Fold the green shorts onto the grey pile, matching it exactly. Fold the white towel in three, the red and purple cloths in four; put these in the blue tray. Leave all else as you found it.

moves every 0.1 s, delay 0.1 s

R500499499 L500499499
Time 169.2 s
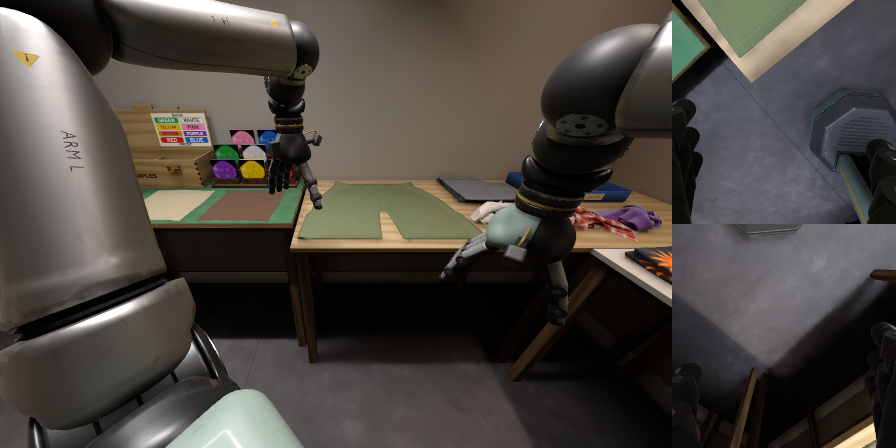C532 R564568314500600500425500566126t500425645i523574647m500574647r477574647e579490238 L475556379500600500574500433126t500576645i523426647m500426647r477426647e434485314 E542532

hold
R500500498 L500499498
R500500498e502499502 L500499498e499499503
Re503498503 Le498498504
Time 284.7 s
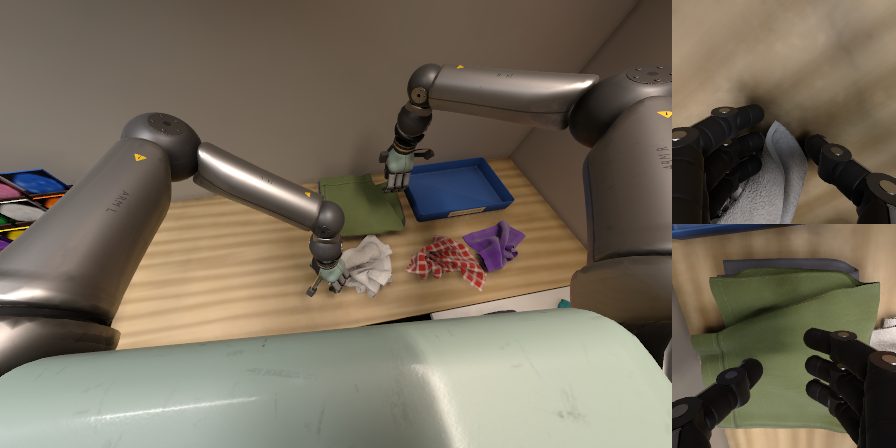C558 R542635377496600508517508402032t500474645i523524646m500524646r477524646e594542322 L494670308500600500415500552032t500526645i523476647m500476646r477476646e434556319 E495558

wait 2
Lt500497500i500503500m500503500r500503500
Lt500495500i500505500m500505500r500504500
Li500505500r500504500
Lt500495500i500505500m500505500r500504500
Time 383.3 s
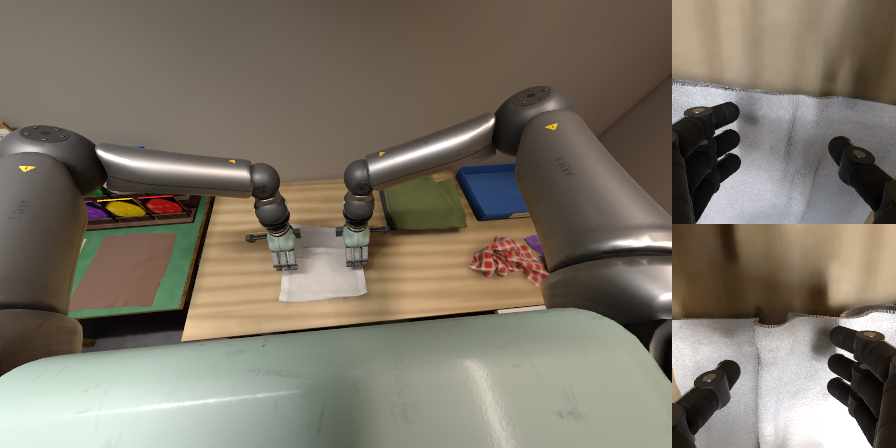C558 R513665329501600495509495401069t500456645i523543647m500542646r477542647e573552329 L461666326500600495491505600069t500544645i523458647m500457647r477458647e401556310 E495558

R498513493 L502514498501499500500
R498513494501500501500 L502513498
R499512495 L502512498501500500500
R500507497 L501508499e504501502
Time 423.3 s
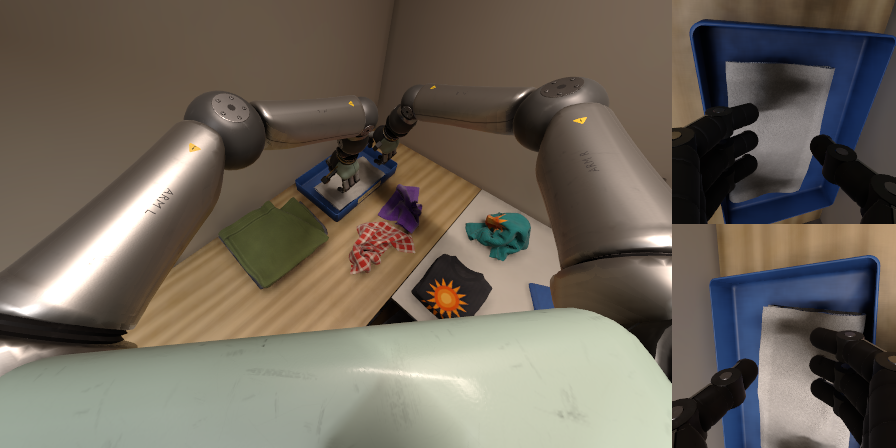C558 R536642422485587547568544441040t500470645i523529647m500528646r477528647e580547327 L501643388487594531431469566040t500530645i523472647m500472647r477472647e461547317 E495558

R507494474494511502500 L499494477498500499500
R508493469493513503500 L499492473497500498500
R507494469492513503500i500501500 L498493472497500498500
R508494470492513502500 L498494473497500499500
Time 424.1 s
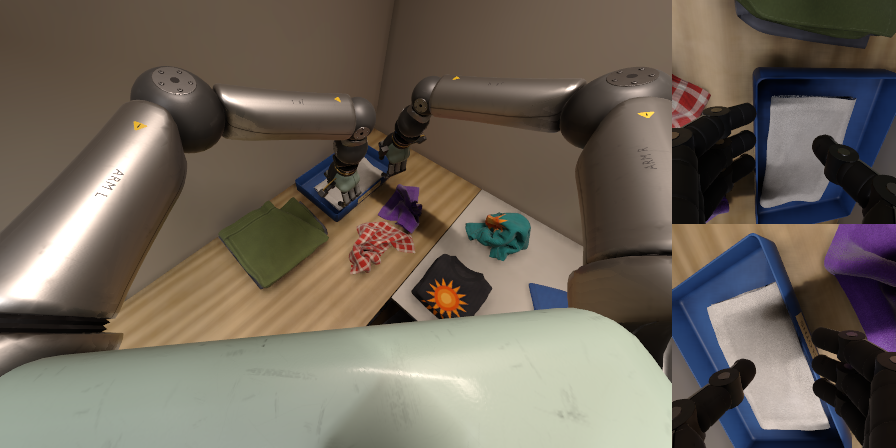C558 R543638398492595532537532413043t500468645i523530647m500530646r477530647e594542322 L501638367491597523430478568044t500532645i523470647m500470647r477470647e447541319 E495558

R508494470492513502500e509494495 L499494473497500499500
R508499470493515502500 L498498473497500499500
R507504470494517502500 L498502472e491497500
R508509469495517501500 L498505472498500499500e494496500
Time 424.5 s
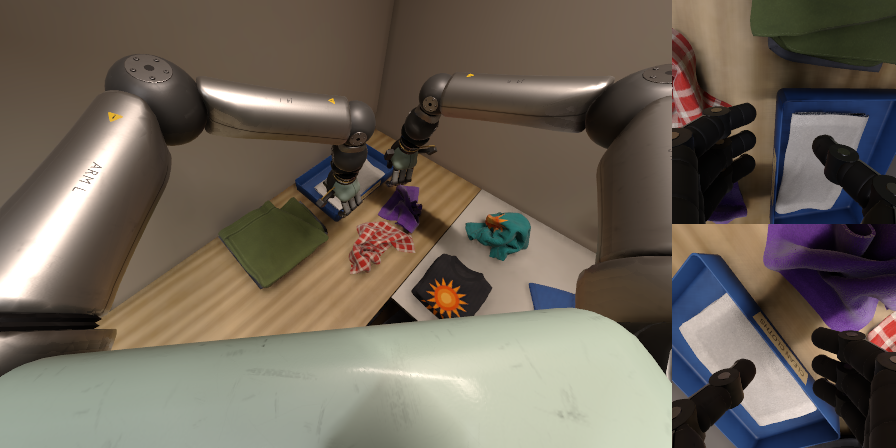C558 R547638385495597523514524404043t500468645i523530647m500530646r477530647e600541319 L501637355493598519429482568044t500532645i523470647m500470647r477470647e443538319 E495558

R508507470496517501500 L498504472498500499500e495497500
R508507470495517501500 L498504472498500499500e493499500
R508507470495517501500 L498505472498500499500
R507507470496517501500 L498504472498500499500
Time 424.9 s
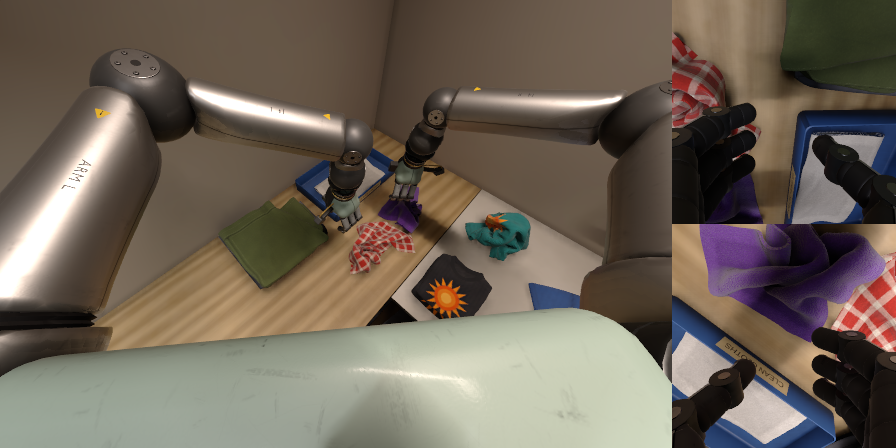C558 R551642372498598518489517402043t500468645i523530647m500530646r477530647e605543316 L501640343495598517429484569044t500532645i523470647m500470647r477470647e440537319 E495558

R508507469495517501500 L497505472497500499500
R508507470495517501500 L498504472497500498500
R508507470495517501500 L498504471
R508507470496517501500 L498504472498500499500
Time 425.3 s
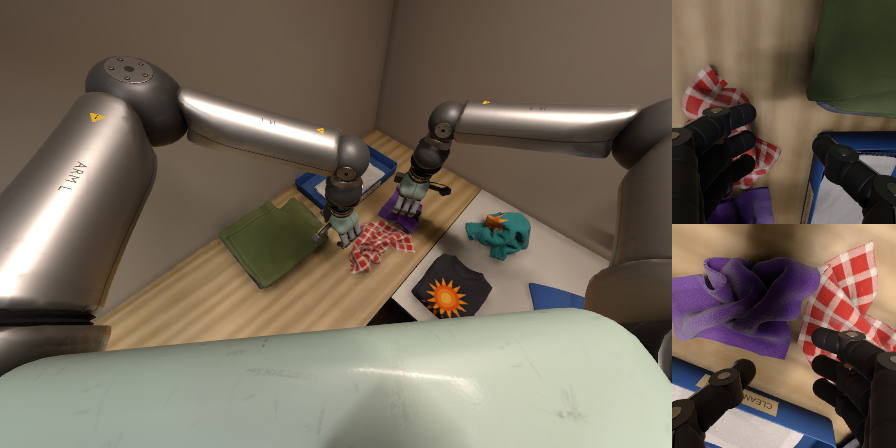C558 R555645360500599511464510407043t500468645i523530647m500530646r477530647e610546312 L500642331497599513429488569044t500532645i523470647m500470647r477470647e437539319 E495558

R508507470496517501500 L498505472498500499500
R508506470495517501500 L498505472498500499500
R508507470495517501500e510503491 L498504472498500499500e501502500
R508507470496517501500 L498504472498500499500e503495500
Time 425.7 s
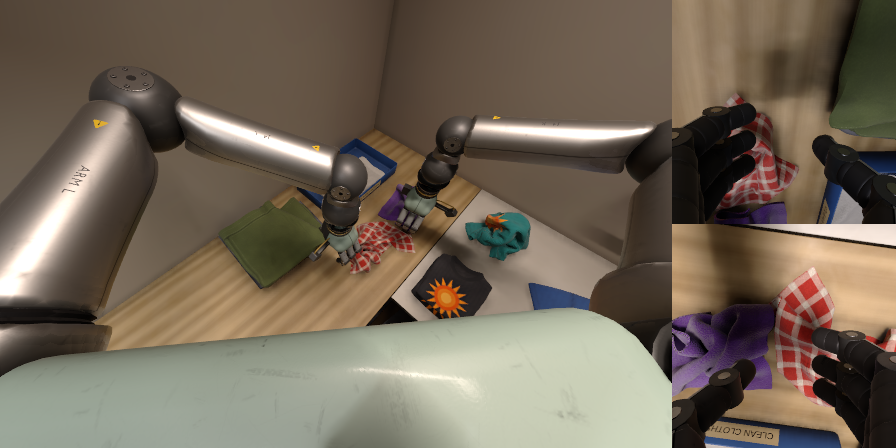C558 R559649347501600504441504419043t500468645i523530647m500530646r477530647e615549308 L500644320498599511429491570044t500532645i523470647m500470647r477470647e437541320 E495558

R508506473496516501500 L498504474e505492500
R505504482497510501500 L499502483499500499500e505494499
R501501493 L499500494
hold
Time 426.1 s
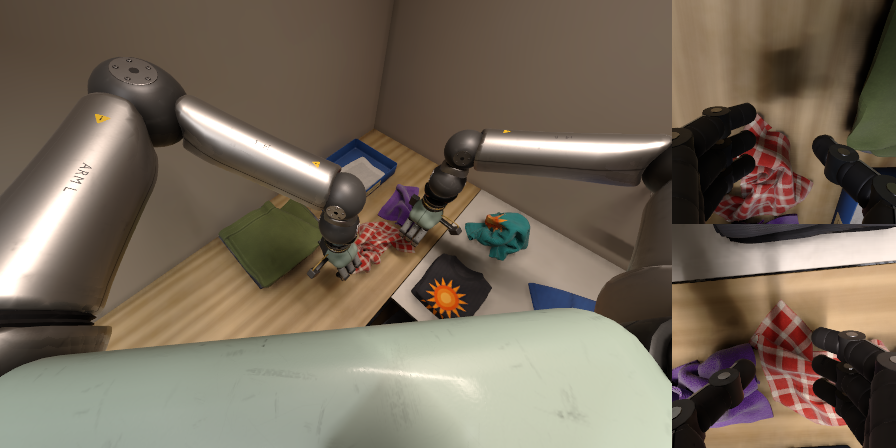C558 R561650339500600500429500429043t500468645i523530647m500530646r477530647e619550305 L500645313499600509429493570044t500532645i523470647m500470647r477470647e438538320 E495558

hold
hold
hold
L500500499
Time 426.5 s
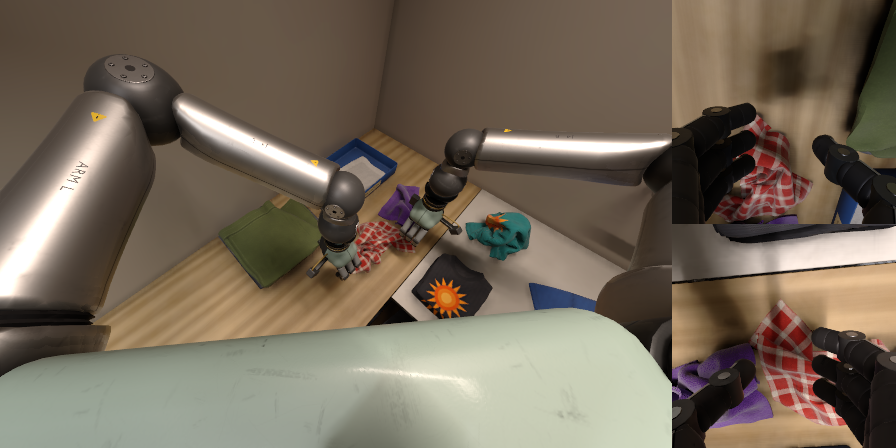C558 R561650339500600500429500429043t500468645i523530647m500530646r477530647e619550305 L500645313499600509429493570044t500532645i523470647m500470647r477470647e438538320 E495558

R500500499 L500500499
hold
hold
hold
R499507499500503500500t500503500i500497500m500497500r500497500
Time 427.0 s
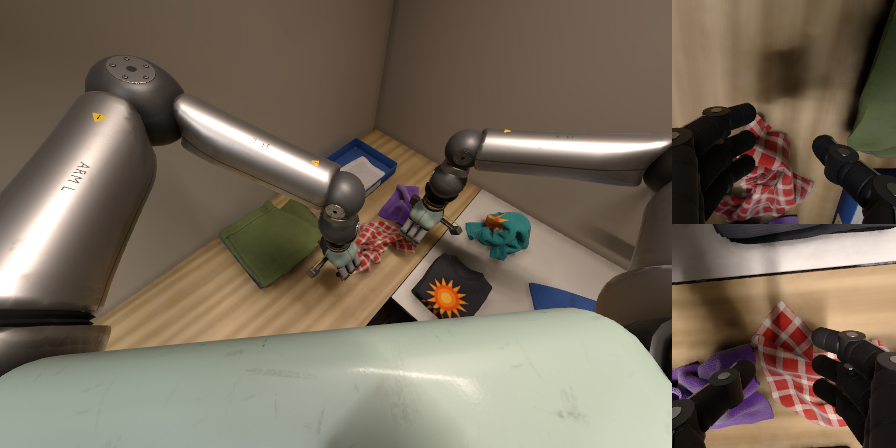C558 R562651339500600500429500429043t500468645i523530647m500530646r477530647e619550305 L500645313499600509429493570044t500532645i523470647m500470647r477470647e438538320 E495558

R499515499500507500500t500505500i500498500m500498500
R499519499500508500500t500501500i500499500m500499500r500499500
R499519499500508501500t500502500i500499500m500499500r500499500
R499519498499508501500t500500501r500499500
